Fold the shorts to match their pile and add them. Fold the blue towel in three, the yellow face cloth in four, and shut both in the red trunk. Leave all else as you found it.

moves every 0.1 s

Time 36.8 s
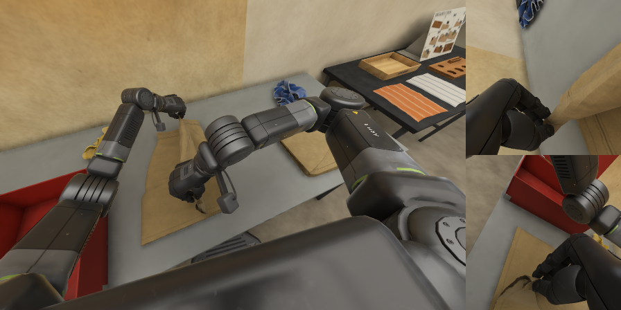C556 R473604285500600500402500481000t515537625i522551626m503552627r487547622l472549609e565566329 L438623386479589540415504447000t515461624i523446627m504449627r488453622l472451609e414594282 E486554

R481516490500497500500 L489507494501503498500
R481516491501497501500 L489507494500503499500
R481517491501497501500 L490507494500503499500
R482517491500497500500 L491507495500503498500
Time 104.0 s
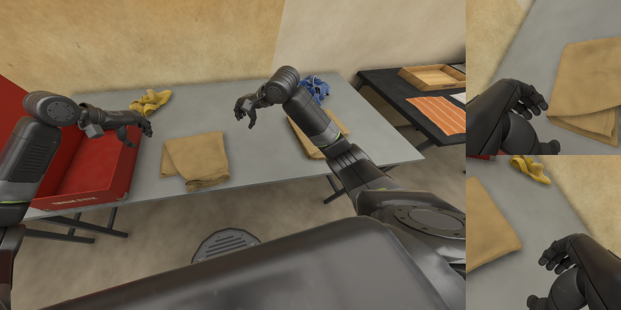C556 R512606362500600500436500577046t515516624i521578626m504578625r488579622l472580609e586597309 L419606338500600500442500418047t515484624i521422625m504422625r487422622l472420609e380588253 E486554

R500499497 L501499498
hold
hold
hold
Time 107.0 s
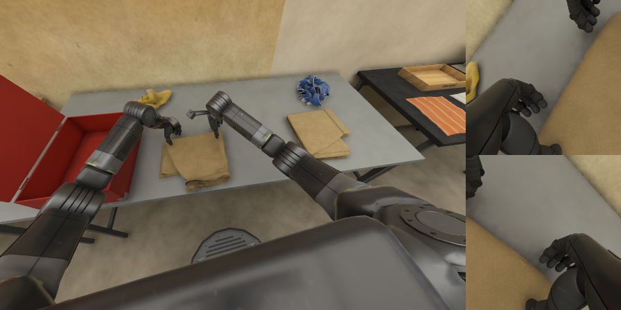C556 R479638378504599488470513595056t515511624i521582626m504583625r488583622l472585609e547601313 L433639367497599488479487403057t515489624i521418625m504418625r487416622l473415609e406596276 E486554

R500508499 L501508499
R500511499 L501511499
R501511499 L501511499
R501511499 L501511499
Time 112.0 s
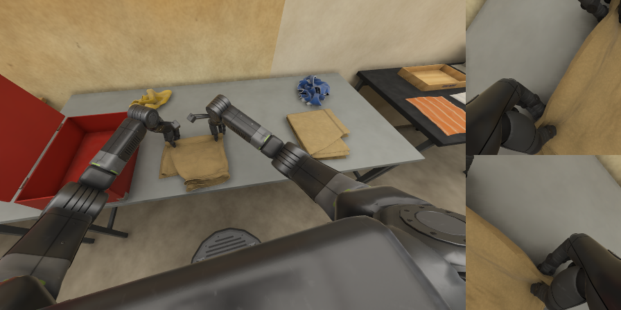C556 R480643373507597478470523593004t517533624i522552626m507553625r487549623l472549609e547601313 L433643363495597478479477405002t519463624i522445626m509447626r487451623l473451609e406596276 E486554

R503478498505500501500 L499478497505500499500
R503474496505500501500 L499475495505500499500
R503474494505500502500 L500474493505500499500
R504475492505500502500t504542478 L501474490505500499500
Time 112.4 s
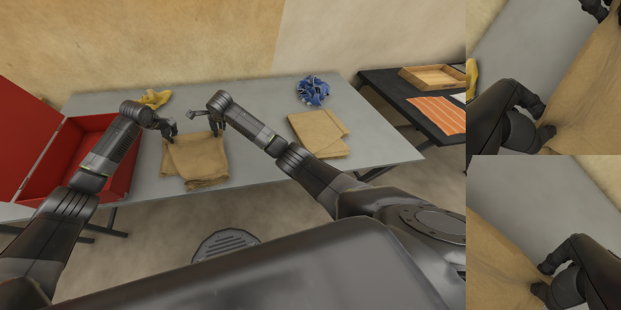C556 R481634372505599485469515594004t517534624i522552626m507553625r487549622l472549609e550602313 L433634362497599485478485404002t519463624i522445626m509447626r487451622l473451609e403596273 E486554

R504476490505501501500 L501475489505499499500
R504479491504501501500 L501479490505499499500
R503485492503500501500i496473486 L500485492
R503492495m497487493 L500491495501500500500
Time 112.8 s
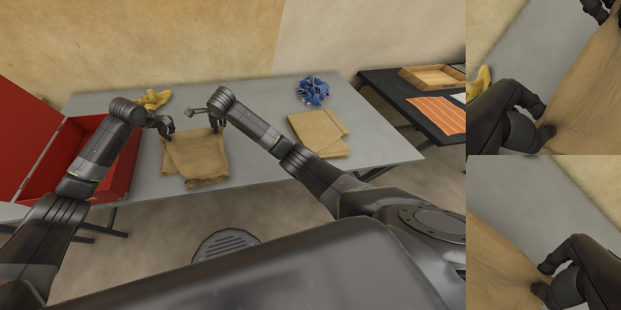C556 R482626369503600491470509595003t517534624i522552626m507553625r487549622l472549609e553602313 L434627358498600491479491403002t519463624i522445626m509447626r487451622l473451609e399596270 E486554

hold
hold
Ri496472486m504487494 L499498499t502461478
hold
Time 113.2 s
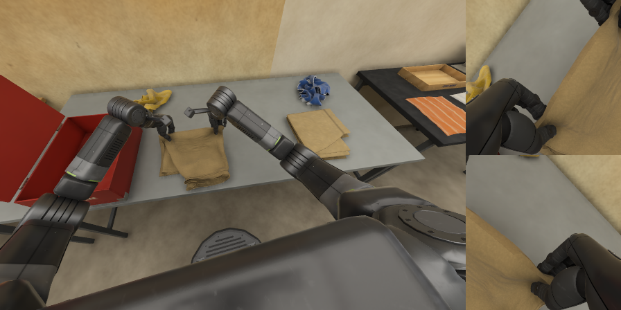C556 R482626368503600492470509595003t517534624i522553627m501553625r487548622l472549609e553602313 L434626358498600491479491403002t519463624i522445626m509447626r487451622l473451609e398596270 E486554

hold
hold
hold
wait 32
R502491496502500500500 L500490496502500500500
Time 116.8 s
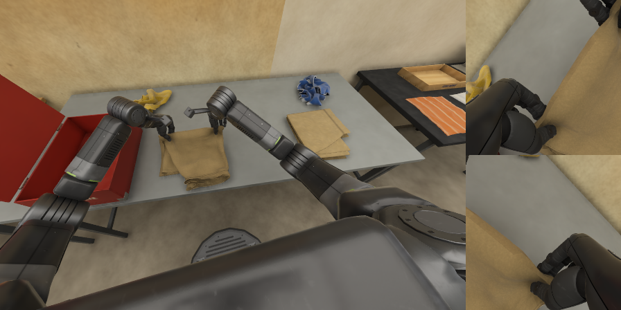C556 R482626368503600492470509595003t517535624i522553627m504553626r487548622l472549609e553602313 L434626358498600491479491403002t519463624i522445626m509447626r487451622l473451609e398596270 E486554

R503482492503500501500 L500482493503500499500
R504473488503500501500 L501473489503500499500
R504469486503500501500 L501468487503500499500
R504466486504500501500 L502465487504500499500e488490497
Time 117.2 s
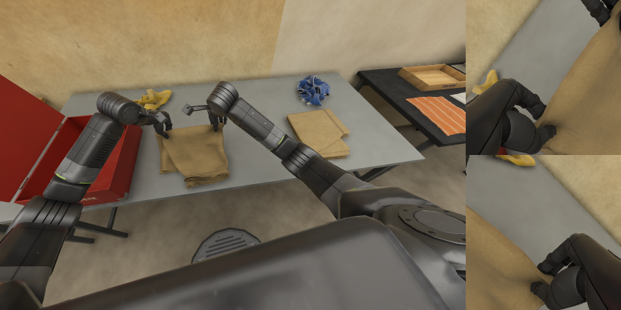C556 R483616364501600496469504595003t517535624i522553627m504553626r487548622l472549609e555602313 L434617354499600496478496402002t519463624i522445626m509447626r487451622l473451609e395595268 E486554

R504466487504500501500 L502466488504500499500
R504466489504500501500e502490508 L502466488504500499500
R504466491504500502500 L502465489505500499500
R505466493504500501500 L503465490504499499500
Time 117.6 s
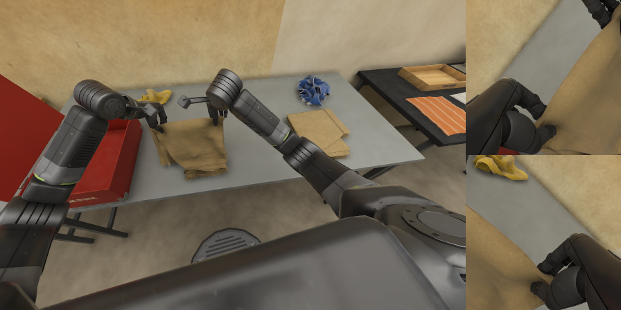C556 R484603360499600502469498595003t517535624i522553627m504553626r487548622l472549609e555598316 L435603350501600502478502402002t519463624i522445626m509447626r487451622l473451609e392591267 E486554

R505465495504500501500 L503464491504499499500
R506463496504499501500 L504462492504499500500
R507460497503498501500 L506460493503498500500
R510458499503497501500 L509458494503497499500
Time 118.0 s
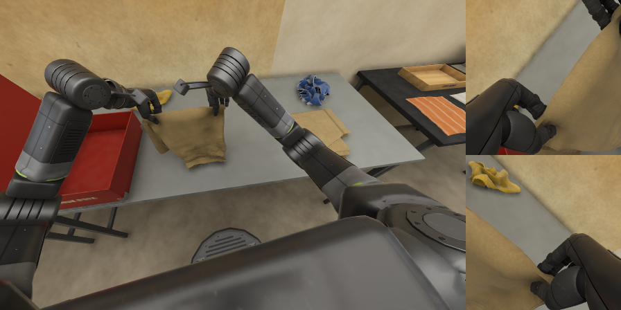C556 R485590358498600507468493595003t518535624i522553627m504553626r487548622l472549609e554592320 L437590347501600507480507402002t519463624i522445626m509447626r487451622l473451609e391586270 E486554

R512459500503497501500 L512458495503497499500
R514464500503497501500e511477511 L514463495504497499500
R515471501503497501500e519475511 L514470495504497500500
R516481501503496501500e523484506 L516480495503495500500
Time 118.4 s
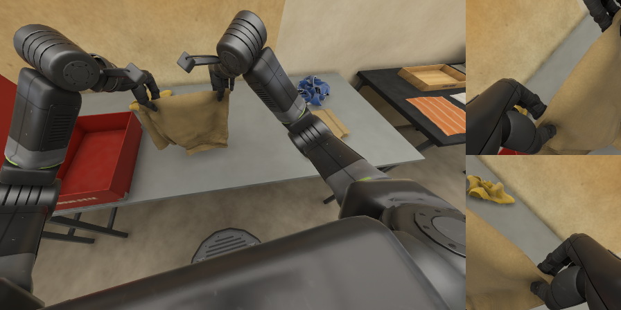C556 R490574359496599512464487593003t518535624i522554627m504553626r487548622l472549609e558583324 L442574346502599513484513402002t519463624i522445626m509447626r487451622l473451609e393580276 E486554

R516490502502494501500e524491502 L517490495502493500500
R516494503501491502500e528494499 L518495495501491500500
R517496504501489501500e528498496 L520498495501490500500
R518498504501489501500e525501494 L522497495501489500500e512491513
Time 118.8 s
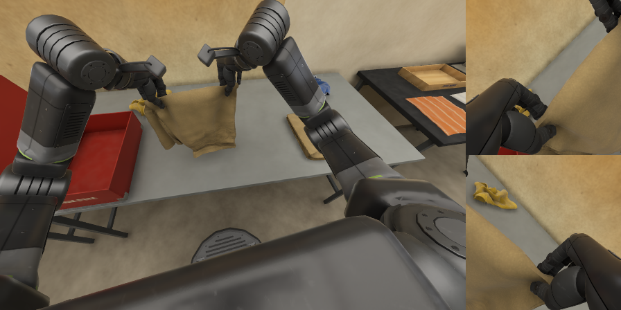C556 R496571360493599513454485587003t518535624i522554627m504553626r487548622l472549609e568581324 L450572344500599515496515401002t519463624i522445626m509447626r487451622l473451609e398579281 E486554

R518498505501489501500 L524497494501489500500e510485514
R519498506501489501500 L526498495501490500500e511482515
R520498507500489501500 L528498495501490500500e514480517
R520498508500489501500 L529498496501489500500e517477518
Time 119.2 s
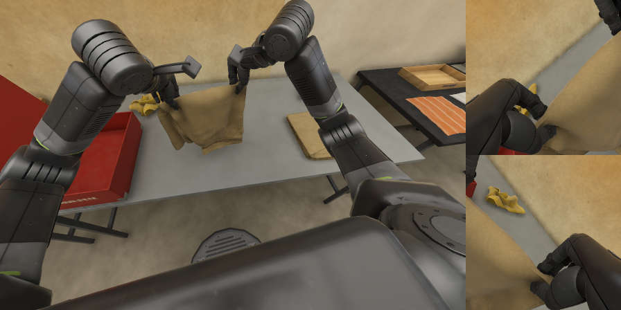C556 R503571363490599513442484580003t518535624i522554627m504553626r487548622l472549609e577582321 L459572343498599516510516402002t518463624i522445626m509447626r487451622l473451609e403572288 E486554

R521498509501489501500 L531498496501489500500e519473518
R522497510501489501500 L533498496501490500500e523470518
R522498510501489501500 L534498495501490500500e527469518
R523499511501490501500 L535499495501489500500e530466517
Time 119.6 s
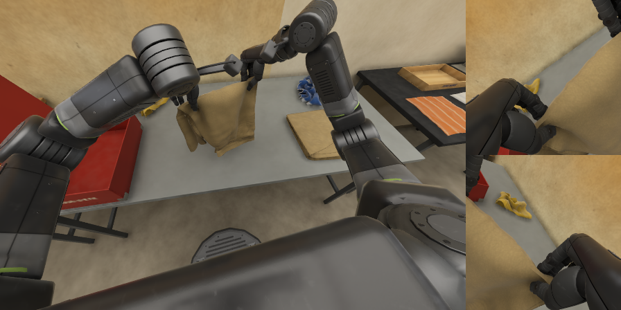C556 R513571368487598512429482568003t519535624i522554627m504552626r487548622l472549609e585582318 L474571341494598517527518405002t518463624i522445626m509447626r487451622l473451609e412559295 E486554

R524498511501490501500 L537498496501489500500e534461515
R525498512501489501500 L539498496501489500500e537457512
R526498513501489501500 L540498496501489500500e541459509
R526498515501489501500e505498498 L542498496501489499500e548464506
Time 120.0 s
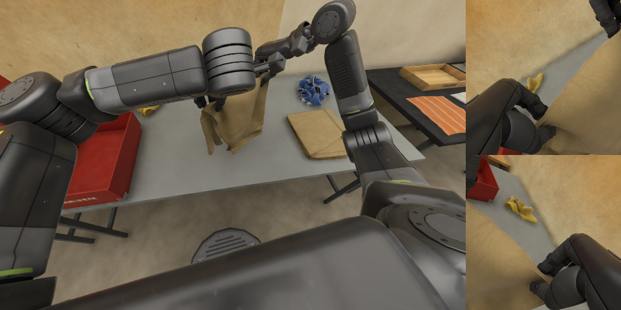C556 R522571372484598511421481558003t519535624i522554627m504552626r487548622l472549609e590581316 L488571340491598517540519410002t518463624i522445626m509447626r487451622l473451609e428542301 E486554

R527498515501490500500e506494499 L543498495501490499500e551468502
R525499514501490500500m501487493 L541498496501491500500e550470498
R524498513501491500500 L538498496501491500500e549475495
R519498510500493500500t502541478i496471485 L531498496501493500500e541480493
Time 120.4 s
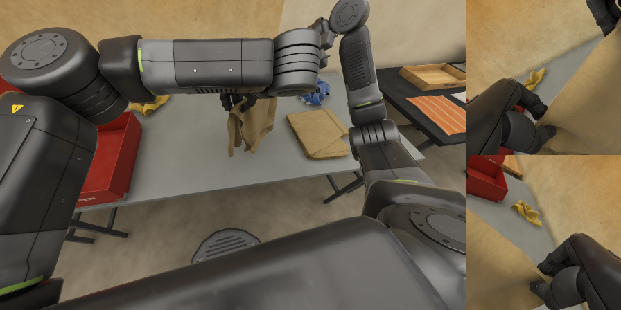C556 R534571380481598509412479544002t519535624i522554627m501552626r488548622l472549609e592579316 L507571339488598517554521418002t518463624i522445626m509447626r487451622l473451609e448530300 E486554

R514498507500495500500 L523498497501495499500e531485493
R507498504 L511498498501497499500e518493496
L502498498e508496498
Le501498499
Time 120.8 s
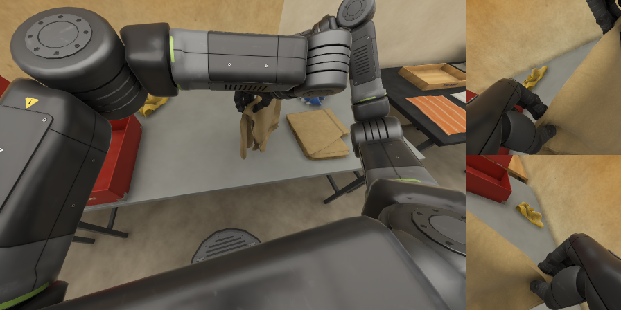C556 R538571382480598508411479539002t519536624i522554627m501552626r488547622l472549609e592577316 L514571339487598517558521421002t518463624i522445626m509447626r487451622l473451609e456526299 E486554

hold
hold
hold
hold
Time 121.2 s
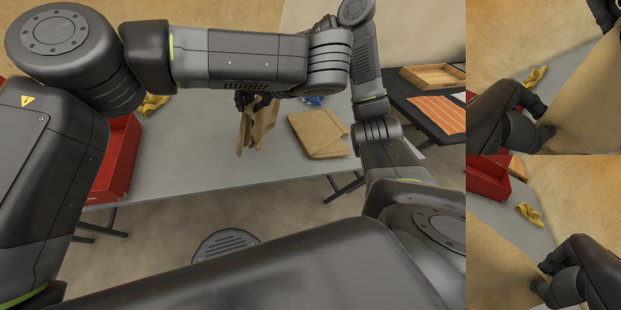C556 R538571382481598508411479539002t519536624i522554627m501552626r488547622l472549609e592577316 L514571339488598517558521421002t518463624i522445626m509447626r487451622l473451609e456525298 E486554

hold
hold
hold
hold
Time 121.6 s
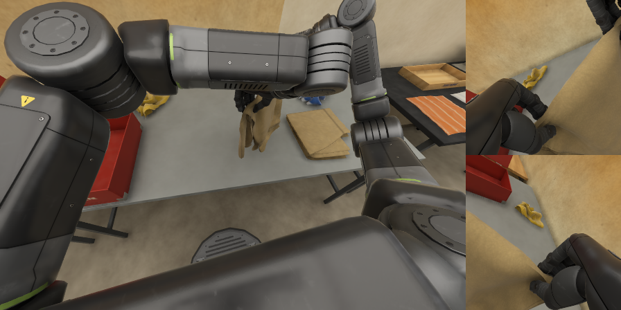C556 R538571382481598508411479539002t519536624i522554627m501552626r488547622l472549609e592577316 L514571339488598517558521421002t518463624i522445626m509447626r487451622l473451609e456525298 E486554

hold
hold
hold
hold
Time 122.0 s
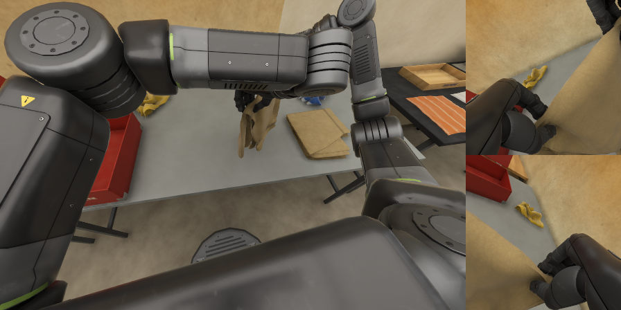C556 R538571382481598508411479539002t519536624i522554627m501552626r488547622l472549609e592577316 L514571339488598517558521421002t518463624i522445626m509447626r487451622l473451609e456525298 E486554

hold
hold
hold
hold
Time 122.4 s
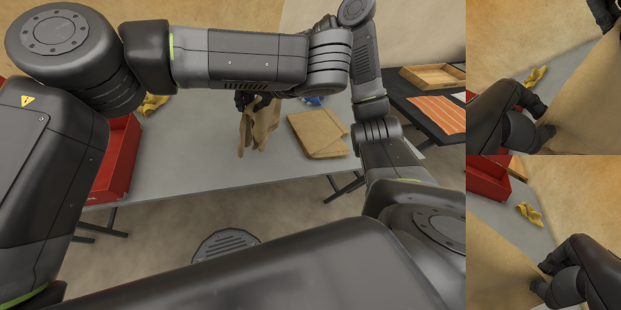C556 R538571382481598508411479539002t519536624i522554627m501552626r488547622l472549609e592577316 L514571339488598517558521421002t518463624i522445626m509447626r487451622l473451609e456525298 E486554

hold
hold
hold
hold
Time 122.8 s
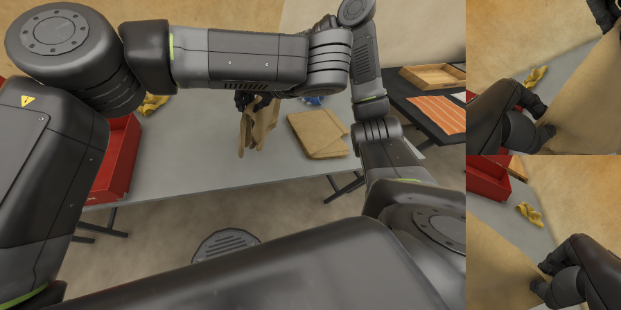C556 R538571382481598508411479539002t519536624i522554627m501552626r488547622l472549609e592577316 L514571339488598517558521421002t518463624i522445626m509447626r487451622l473451609e456525298 E486554

hold
hold
hold
hold
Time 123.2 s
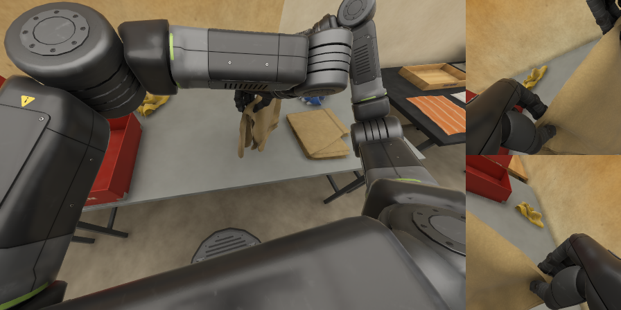C556 R538571382481598508411479539002t519536624i522554627m501552626r488547622l472549609e592577316 L514571339488598517558521421002t518463624i522445626m509447626r487451622l473451609e456525298 E486554

hold
hold
hold
hold
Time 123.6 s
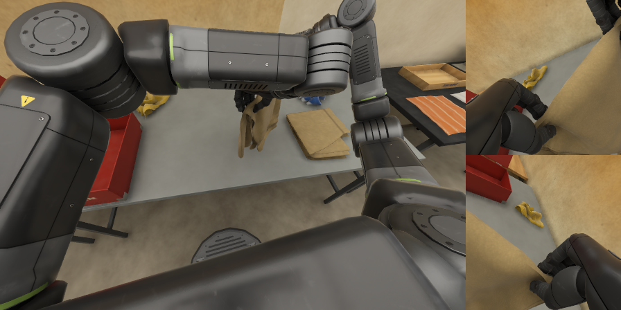C556 R538571382481598508411479539002t519536624i522554627m501552626r488547622l472549609e592577316 L514571339488598517558521421002t518463624i522445626m509447626r487451622l473451609e456525298 E486554

B499498501
B498494503
B496490505
B494486507
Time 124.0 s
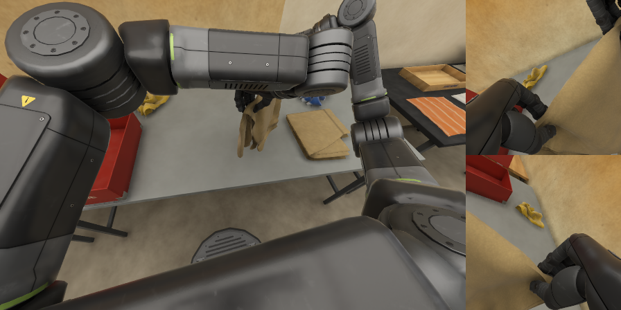C556 R538571382481598508410479539002t519536624i522554627m501552626r488547622l472549609e593577316 L514571339488598517558521421002t518463624i522445626m509447626r487451622l473451609e457525298 E486554

B493482508
R500499498 B491478510
B490474512
B489470515
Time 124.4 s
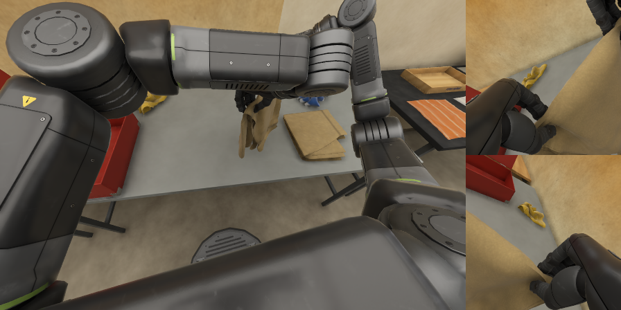C556 R538571382481598508411479539002t519536624i522554627m501552626r488547622l472549609e592577316 L514571339488598517558521421002t518463624i522445626m509447626r487451622l473451609e457525298 E486554

B487466516
B485463518
B485460519
B484457521
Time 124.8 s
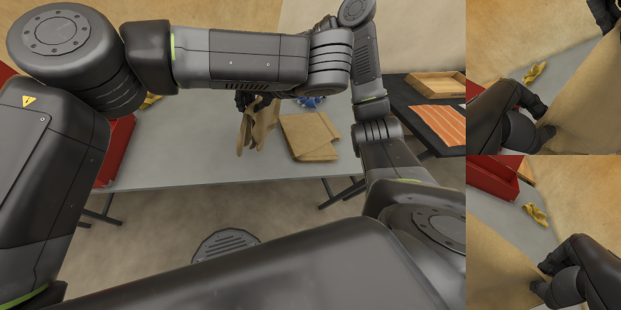C556 R538571382481598508411479539002t519536624i522554627m501552626r488547622l472549609e592577316 L514571339488598517558521421002t518463624i522445626m509447626r487451622l473451609e457525298 E486554

B483453522
B482451523
B481448524
B479447526
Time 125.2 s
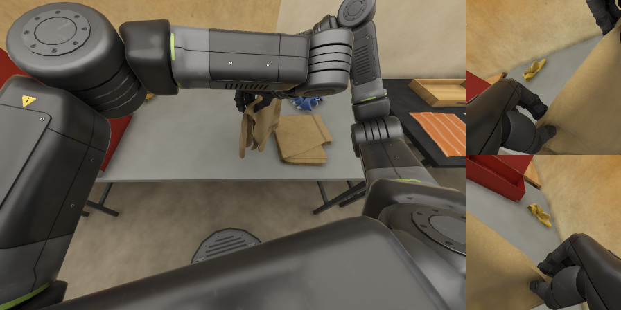C556 R538571382481598508411479539002t519536624i522554627m501552626r488547622l472549609e595577317 L514571339488598517558521421002t518463624i522445626m509447626r487451622l473451609e459525298 E486554

B479445527
B478442528
B478440528
B478439529
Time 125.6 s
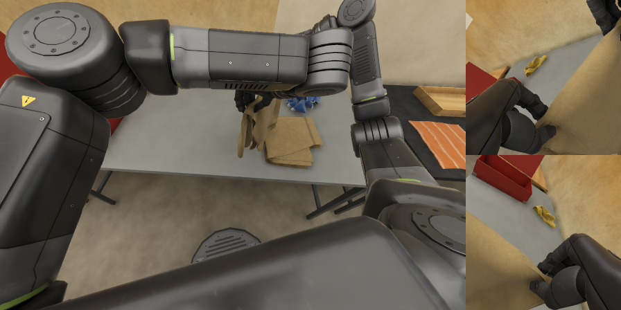C556 R538571382481598508411479539002t520536624i522554627m501552626r488547622l472549609e592577316 L514571339488598517558521421002t518463624i522445626m509447626r487451622l473451609e457525299 E486554

B477438529
B477437530
B477437530
B477437530
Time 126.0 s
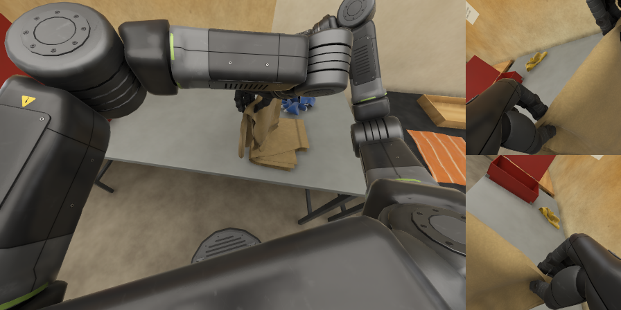C556 R538571382481598508411479539002t520536624i522555627m501552626r488547622l472549609e594577317 L514571339488598517558521421002t518463624i522445626m509447626r487451622l473451609e459525298 E486554

B476437530
B476437530
B477438529
B478439529
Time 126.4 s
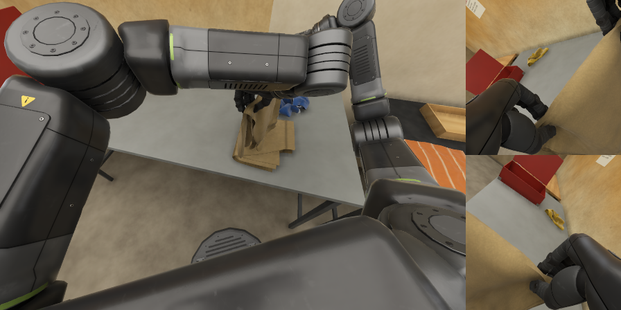C556 R538571382481598508411479539002t520536624i522555627m501552626r488547622l472549609e594577317 L514571339488598517558521421002t518463624i522445626m509447626r487451622l473451609e459525298 E486554

B478440529
B478441528
B479443527
B480446526
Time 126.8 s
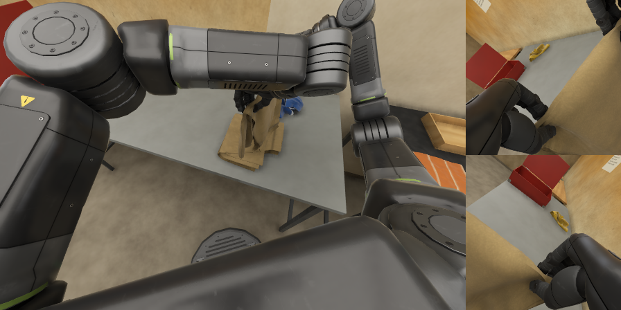C556 R538571382481598508411479539002t520536624i522555627m501552626r488547622l472549609e594577317 L514571339488598517558521421002t518463624i522445626m509447626r487451622l473451609e459525298 E486554

B480448525
B481450524
B483453522
B484456521
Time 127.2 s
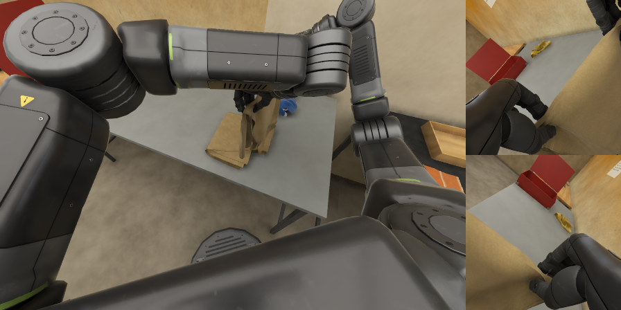C556 R538571382481598508411479539001t520536624i522555627m501551626r488547622l472549609e591577317 L514571339487598517558521421002t518463624i522445626m509447626r487451622l473451609e456525299 E486554

B484459520
B485462518
B487466516
B488469515
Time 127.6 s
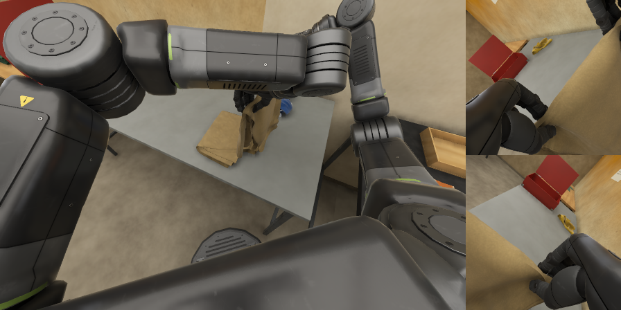C556 R538571382481598508411479539001t520536624i522555627m501551626r488547622l472549609e591577317 L513571339487598517558521421002t518463624i522445626m509447626r487451622l473451609e455525299 E486554

B489473514
B491477511
B493480509
B494485507
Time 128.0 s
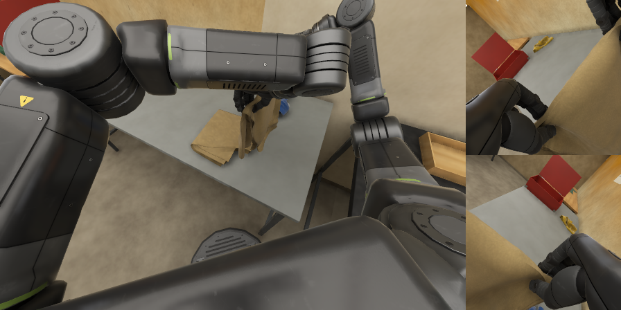C556 R538571382481598508411479540001t521536624i522555627m501551626r488547622l472549609e591577317 L513571339487598517558521421002t518463624i522445626m509447626r487451622l473451609e455525299 E486554

B495489505
B497493503
L498498497500500500500
hold
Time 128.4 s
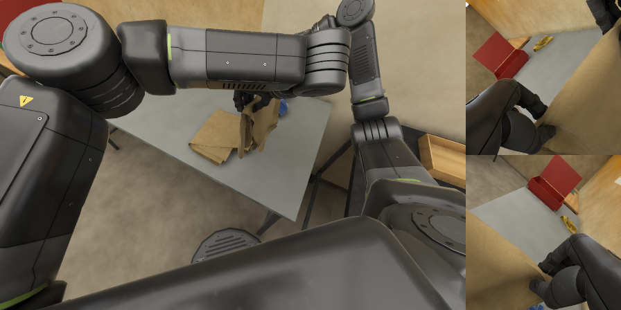C556 R537571382481598508411479540001t521536624i522555627m501551626r488547622l472549609e591577317 L513571339487598517558521421002t518463624i522445626m509447626r487451622l473451609e455525299 E486554

hold
hold
hold
hold
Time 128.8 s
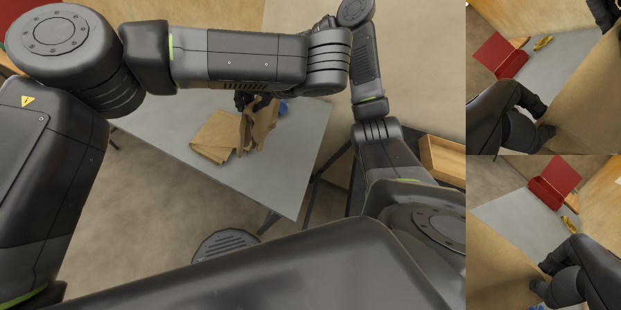C556 R538571382481598508411479540001t521536624i522555627m501551626r488547622l472549609e592577316 L514571339487598517558521421002t518463624i522445626m509447626r487451622l473451609e456525298 E486554

hold
hold
R498498499
hold
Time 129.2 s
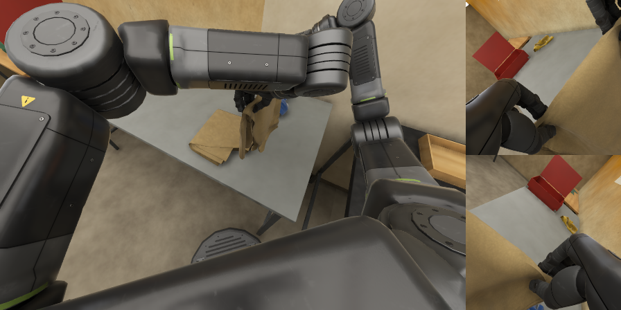C556 R538571382481598508411479540001t521536624i522555627m501551626r488547622l472549609e592577316 L514571339487598517558521421002t518463624i522445626m509447626r487451622l473451609e456525298 E486554

hold
hold
hold
hold
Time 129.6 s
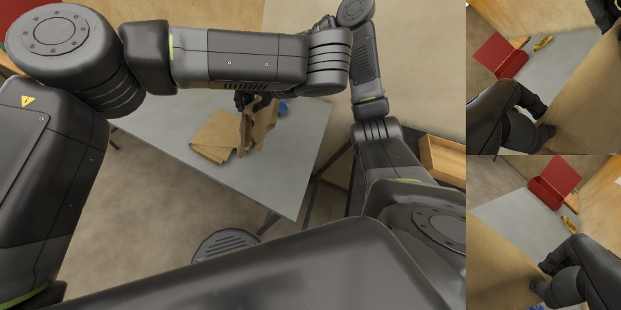C556 R538571382481598508411479540001t521536624i522555627m501551626r488547622l472549609e592577316 L514571339487598517558521421002t518463624i522445626m509447626r487451622l473451609e456525298 E486554

hold
hold
hold
hold
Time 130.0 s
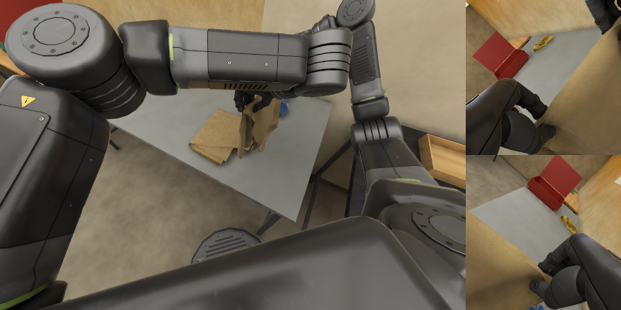C556 R538571382481598508411479540001t521536624i522555627m501551626r488547622l472549609e592577316 L514571339487598517558521421002t518463624i522445626m509447626r487451622l473451609e456525298 E486554

hold
hold
hold
hold
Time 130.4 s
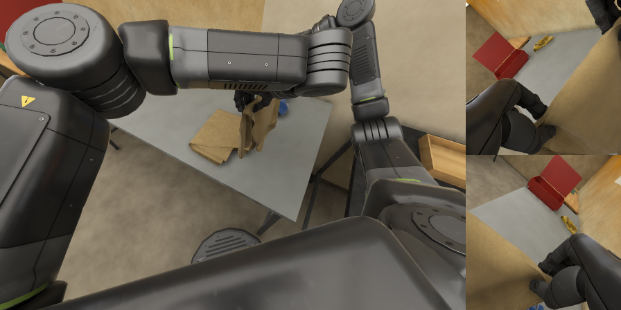C556 R538571382481598508411479540001t521536624i522555627m501551626r488547622l472549609e592577316 L514571339487598517558521421002t518463624i522445626m509447626r487451622l473451609e456525298 E486554

hold
hold
hold
hold
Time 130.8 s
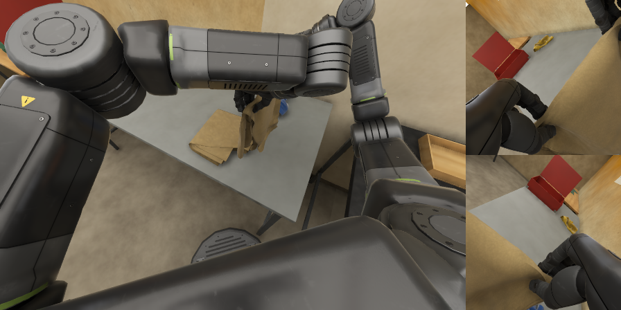C556 R538571382481598508411479540001t521536624i522555627m501551626r488547622l472549609e592577316 L514571339487598517558521421002t518463624i522445626m509447626r487451622l473451609e456525298 E486554

hold
hold
hold
hold
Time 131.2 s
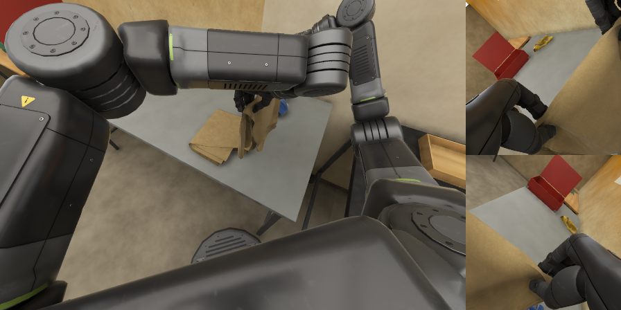C556 R538571382481598508411479540001t521536624i522555627m501551626r488547622l472549609e592577316 L514571339487598517558521421002t518463624i522445626m509447626r487451622l473451609e456525298 E486554

hold
hold
hold
hold
